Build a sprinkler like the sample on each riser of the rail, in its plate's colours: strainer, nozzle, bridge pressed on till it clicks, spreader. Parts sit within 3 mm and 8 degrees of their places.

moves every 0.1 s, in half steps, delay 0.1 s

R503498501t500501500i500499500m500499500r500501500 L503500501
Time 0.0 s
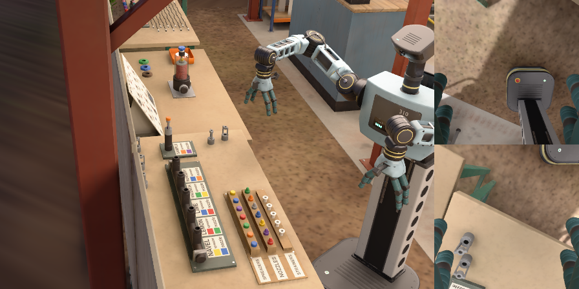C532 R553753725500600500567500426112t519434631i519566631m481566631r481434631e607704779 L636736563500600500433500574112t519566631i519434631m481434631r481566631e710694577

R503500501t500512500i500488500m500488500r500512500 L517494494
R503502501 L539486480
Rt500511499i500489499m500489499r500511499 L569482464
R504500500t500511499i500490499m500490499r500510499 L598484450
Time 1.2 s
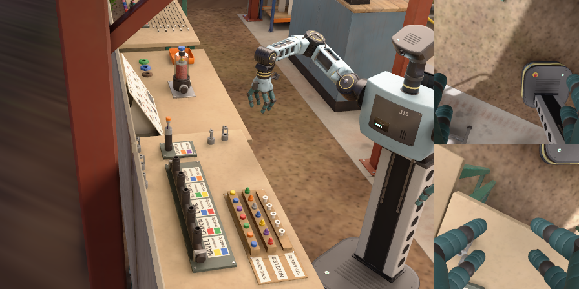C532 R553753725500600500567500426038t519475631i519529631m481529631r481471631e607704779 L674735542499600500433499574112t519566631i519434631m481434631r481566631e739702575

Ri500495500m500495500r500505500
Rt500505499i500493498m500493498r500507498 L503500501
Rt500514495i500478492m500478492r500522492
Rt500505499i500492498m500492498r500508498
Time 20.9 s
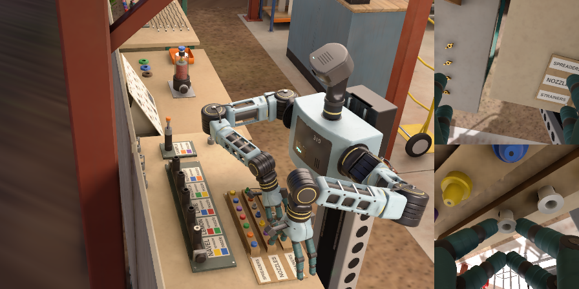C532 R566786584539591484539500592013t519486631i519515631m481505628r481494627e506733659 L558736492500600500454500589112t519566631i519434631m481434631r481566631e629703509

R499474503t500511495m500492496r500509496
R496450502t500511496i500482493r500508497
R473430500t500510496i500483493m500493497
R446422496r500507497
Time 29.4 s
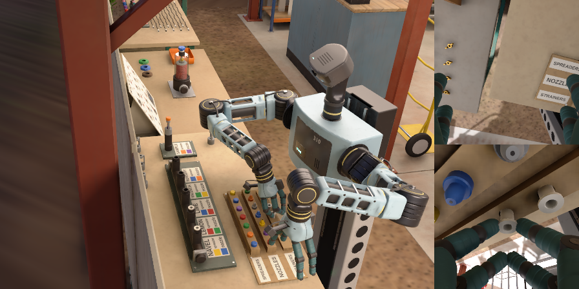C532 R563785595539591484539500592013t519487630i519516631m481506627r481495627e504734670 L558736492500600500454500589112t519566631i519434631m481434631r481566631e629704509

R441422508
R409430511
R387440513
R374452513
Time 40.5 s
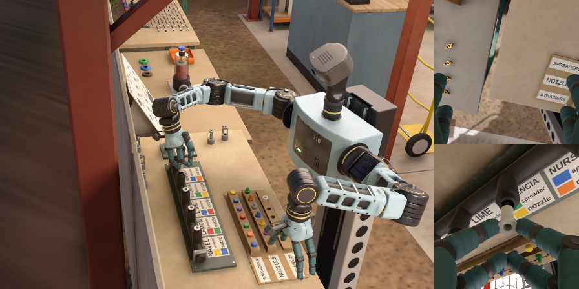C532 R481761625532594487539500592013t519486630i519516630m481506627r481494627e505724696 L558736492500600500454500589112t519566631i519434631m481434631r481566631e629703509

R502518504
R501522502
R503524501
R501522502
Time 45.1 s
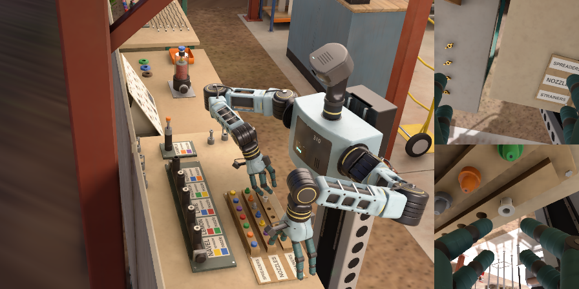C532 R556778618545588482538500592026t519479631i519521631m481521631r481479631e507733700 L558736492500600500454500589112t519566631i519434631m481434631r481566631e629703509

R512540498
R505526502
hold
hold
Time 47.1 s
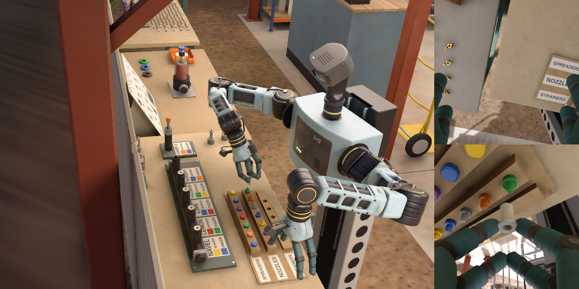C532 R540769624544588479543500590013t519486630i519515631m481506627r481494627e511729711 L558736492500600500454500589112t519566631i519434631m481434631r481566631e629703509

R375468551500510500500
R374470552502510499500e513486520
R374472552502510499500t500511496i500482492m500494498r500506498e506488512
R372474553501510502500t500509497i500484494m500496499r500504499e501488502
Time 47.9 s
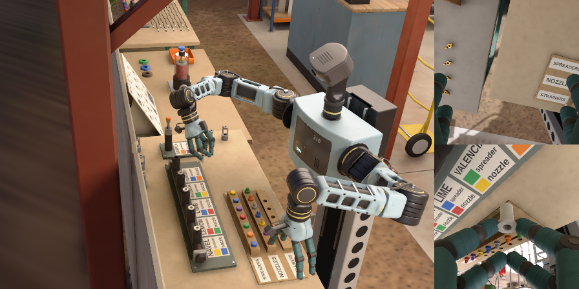C532 R497759641542587474553500585013t519486631i519515631m481507628r481493628e515726718 L558736492500600500454500589112t519566631i519434631m481434631r481566631e629703509

R389494546501506502500t500507498i500488496m500499500r500501500
R417510536501504502500t500508497i500487495m500497499r500503499
R447522523i500486495
R475522513i500487495m500498499r500502499
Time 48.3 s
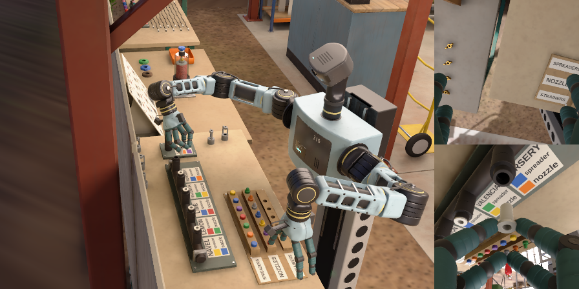C532 R478757648541587472556500583014t519485631i519515631m481507628r481493628e512725713 L558736492500600500454500589112t519566631i519434631m481434631r481566631e629703509

Rt500507498i500488496m500499500r500501500
hold
R501500502
Rt500506498i500489496m500501500r500500501
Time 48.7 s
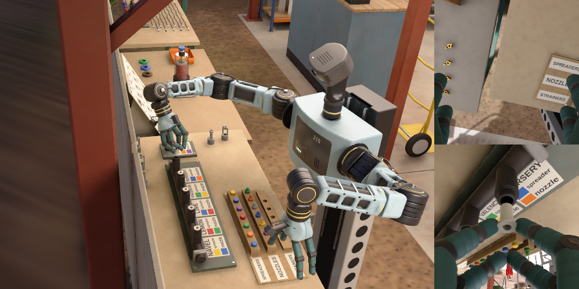C532 R474760650540587472556500583014t519485631i519515631m481507628r481493628e511726712 L558736492500600500454500589112t519566631i519434631m481434631r481566631e629703509

Rt500505498i500492497m500502501r500498501
R503506501t500504499i500493498m500504501r500496501
R504512500t500503499i500494498r500496501
R504516500m500503501
R503516501t500505498i500492497m500501500r500499500
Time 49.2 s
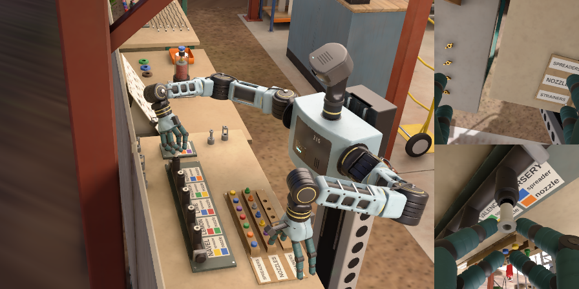C532 R474761650540587473556500583015t519485631i519516631m481511629r481489629e511726712 L558736492500600500454500589112t519566631i519434631m481434631r481566631e629703509

R503518501t500507498i500489496m500496499r500504499
R503524501t500508497i500487495m500494498r500506498
R503524501t500509496i500485494m500493497r500507497
R503522501t500508497i500487495m500497499r500503498
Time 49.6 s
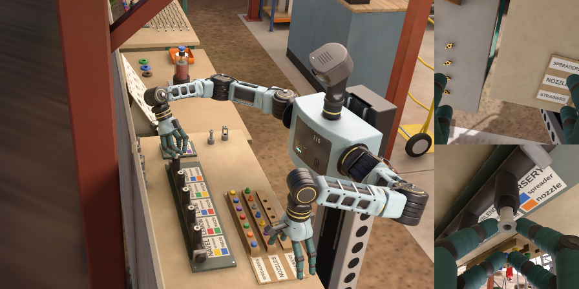C532 R474765650540587473556500583014t519486631i519515631m481508628r481493628e512727712 L558736492500600500454500589112t519566631i519434631m481434631r481566631e629703509

R501514502t500506498i500489496m500501500r500500499
hold
Ri500488496m500499500r500501500
Rt500507498i500487495
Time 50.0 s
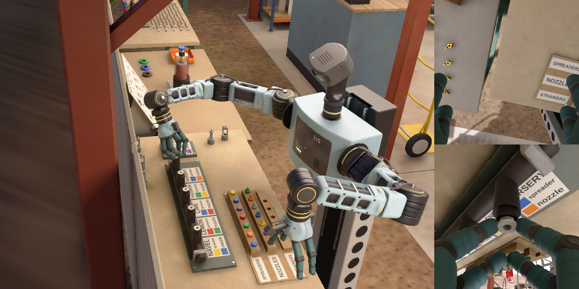C532 R474767650540587473556500583014t519486631i519516631m481508628r481493627e512728713 L558736492500600500454500589112t519566631i519434631m481434631r481566631e629703509

Ri500486495m500497499r500503500
Ri500487495m500498499r500502499
Rt500507498i500489496m500499500r500501500
R503498501t500505498i500491497m500502501r500498501
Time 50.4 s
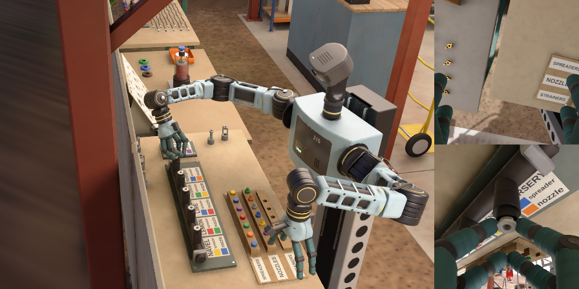C532 R474767650540587473556500583014t519485631i519515631m481507628r481493628e512728713 L558736492500600500454500589112t519566631i519434631m481434631r481566631e629703509

R504498500i500493497m500503501r500496501
Rt500504499i500494498m500504501r500496501
Rt500503499m500504501r500496501
R503498501t500505499i500490497m500499500r500501500
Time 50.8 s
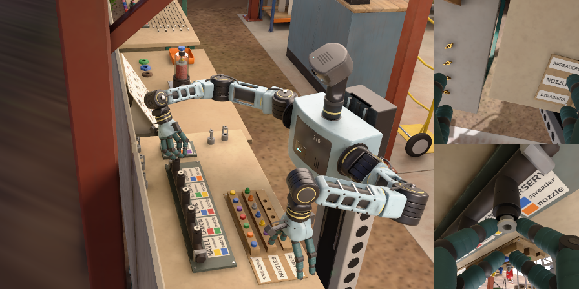C532 R475767649540587473556500583014t519485631i519516631m481510629r481490629e512728713 L558736492500600500454500589112t519566631i519434631m481434631r481566631e629703509

Rt500507497i500488495m500496498r500504498
Rt500509497i500486495m500493498r500507498
Rt500504498i500493497m500498499r500502499
R503502501t500499500i500501500m500503501r500497501
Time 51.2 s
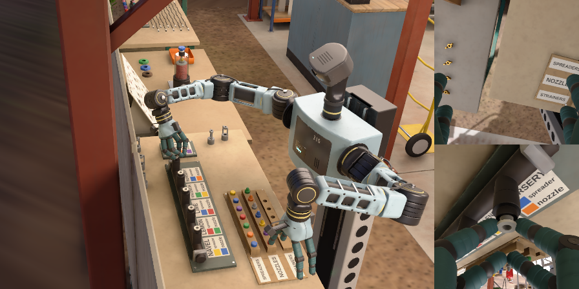C532 R475767649540587473556500583014t519485631i519515631m481507628r481493628e512728713 L558736492500600500454500589112t519566631i519434631m481434631r481566631e629703509

Rt500497500i500503500m500506501r500494501
Rt500496500i500504500m500508501r500492501
R501500502t500494500i500506500m500509501r500491501
R501500502i500504500m500508502r500492502
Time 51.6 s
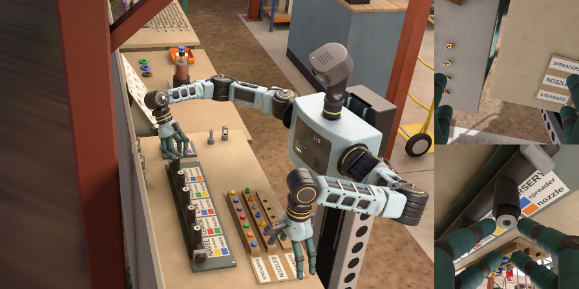C532 R475768649540587473556500583021t519482631i519519631m481514629r481487629e512728713 L558736492500600500454500589112t519566631i519434631m481434631r481566631e629703509

R504492498t500498500
R512476494m500504501r500496501
R530468480
R554472461501498502500
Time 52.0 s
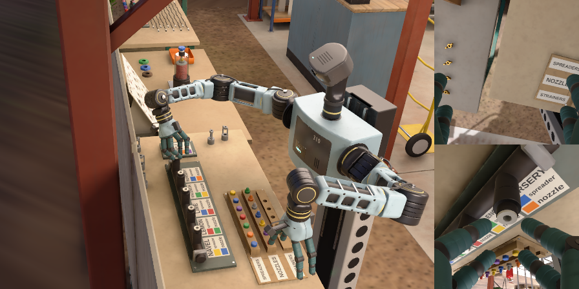C532 R475766649540587473557500583027t519478631i519522631m481520631r481480631e512728713 L558736492500600500454500589112t519566631i519434631m481434631r481566631e629703509

R578484442501496502500t500502500i500497499m500498500r500502500
R594494429501494502500t500506498i500490497m500491498r500509498e496494497
R604502422501494502500t500502499i500496499m500498499r500502499
R607504420501492502500t500506498i500491497m500491497r500508497
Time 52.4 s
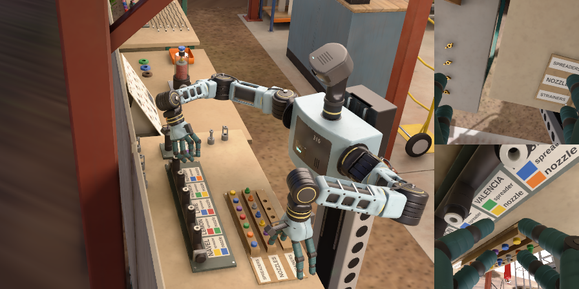C532 R488763639539588474554500584019t519482630i519517630m481517630r481484630e512727713 L558736492500600500454500589112t519566631i519434631m481434631r481566631e629703509

R607506420501492502500t500501500i500499500m500498500r500502500
R607508420501492502500t500505499i500492498m500492498r500508498
R607510420500492500500t500497502i500504502m500504502r500496502
R607510420500492500500t500498501m500505502
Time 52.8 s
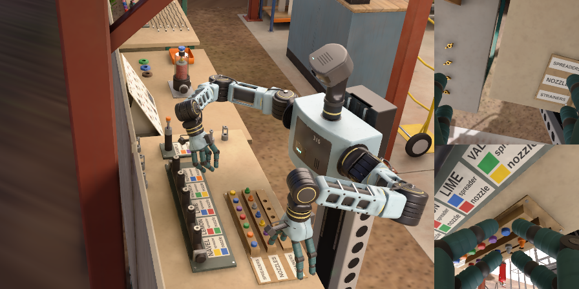C532 R506764625539589477551500586010t519485629i519512629m481511629r481489629e510727710 L558736492500600500454500589112t519566631i519434631m481434631r481566631e629703509

R607512420501492502500t500497501
R606512418501492502500
R607514420499492503500e477498420
R607514420499492503500
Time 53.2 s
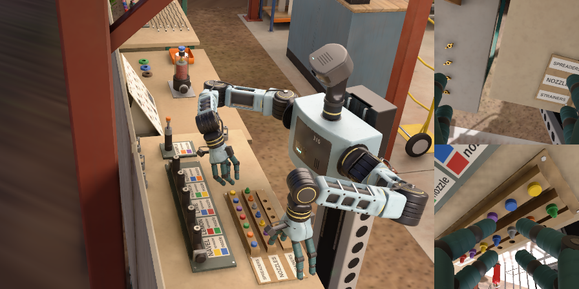C532 R523767611539590481546499589018t519482631i519517631m481517631r481483631e506728699 L558736492500600500454500589112t519566631i519434631m481434631r481566631e629703509

R606518423
R603520425500494500500
R589528436500496500500
R567536454498496501500
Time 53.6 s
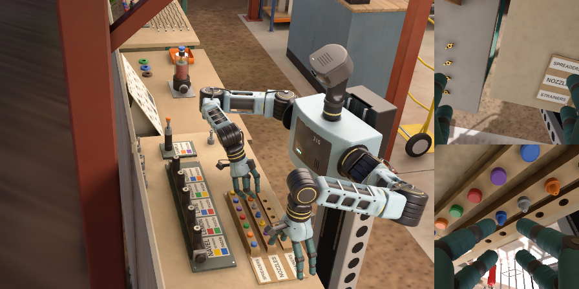C532 R541770597539591483543499590019t519482631i519517631m481517631r481483631e503728684 L558736492500600500454500589112t519566631i519434631m481434631r481566631e629704509

R541536474
R521524489
R508510498
hold
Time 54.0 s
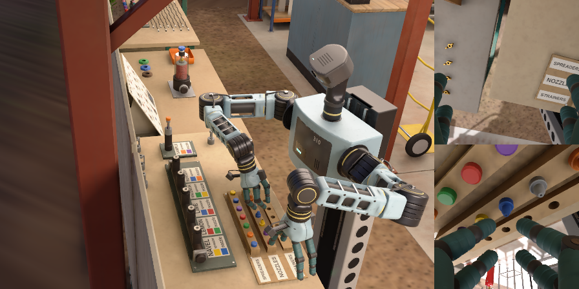C532 R548775592538591483542500591019t519482631i519517631m481517631r481483631e503730675 L558736492500600500454500589112t519566631i519434631m481434631r481566631e629704509

hold
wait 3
R500500504
hold
hold
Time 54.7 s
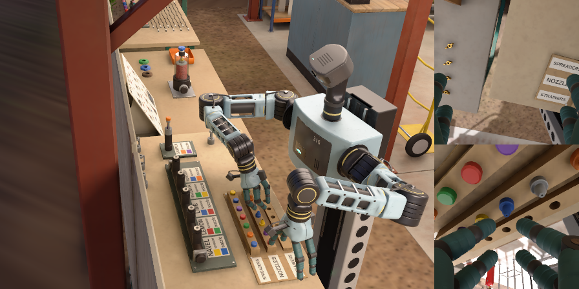C532 R548775592538591482542500591019t519482631i519517631m481517631r481483631e503730675 L558736492500600500454500589112t519566631i519434631m481434631r481566631e629704509

hold
R509516500
R516532496
R516542496
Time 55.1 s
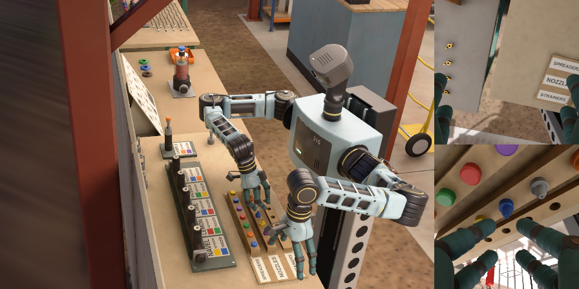C532 R548777592538591482542500591019t519482631i519517631m481517631r481483631e503730675 L558736492500600500454500589112t519566631i519434631m481434631r481566631e629704509

R510538497
R505526502
hold
hold
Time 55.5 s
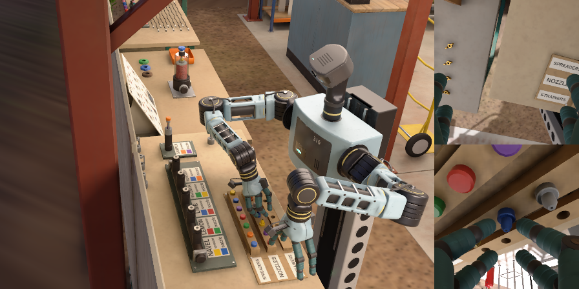C532 R550783591538591482542500591019t519482631i519517631m481517631r481483631e503733673 L558736492500600500454500589112t519566631i519434631m481434631r481566631e629704509

Rt500504500i500496500m500495500r500504500
hold
Rt500504500i500496500r500504500
Rt500504500i500496500m500496500r500504500
Rt500501500i500499500m500499500r500501500
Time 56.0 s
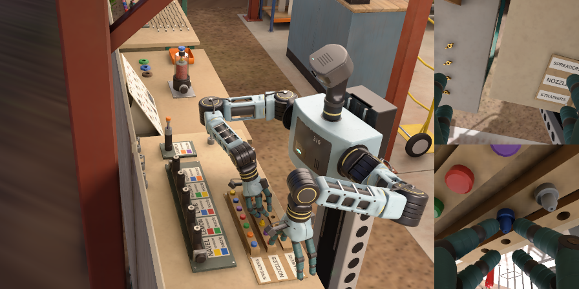C532 R550783592538591482542500591011t519486631i519514631m481513631r481486631e503733673 L558736492500600500454500589112t519566631i519434631m481434631r481566631e629704509

Rt500504498i500492497m500492497r500507497
Rt500510495i500483492m500484492r500515493
Rt500514493i500477488m500478488r500521489
R501494502m500483491
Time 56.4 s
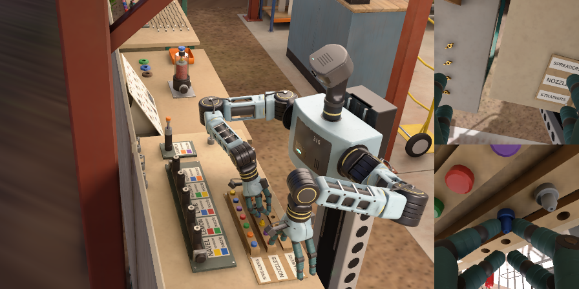C532 R550783592538591482542500591006t519488630i519511630m481506629r481493629e503733673 L558736492500600500454500589112t519566631i519434631m481434631r481566631e629704509

R498474501500502500500t500513494
R494450496500504500500
R471432479500512500500
R448426459500522500500
